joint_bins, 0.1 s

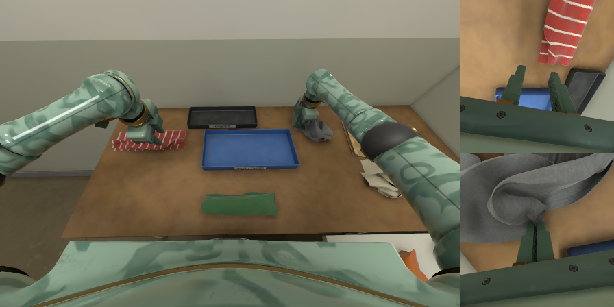R joints 69 23 -55 42 86 -101 -46, 623 -309 21, 2 -2 -100, -100 1 -2, 3. L joints 63 53 -60 122 100 -116 9, 458 236 143, 24 0 -97, 97 0 24, 35. Torso joints 324. Base. Head 0 58. Camera 141 0 545, 53 0 -85, 0 -100 0

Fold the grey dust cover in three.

127 135 129 144 132 120 137 7 128 129 130 127 131 131 124 81 128 128 128 128 128 128
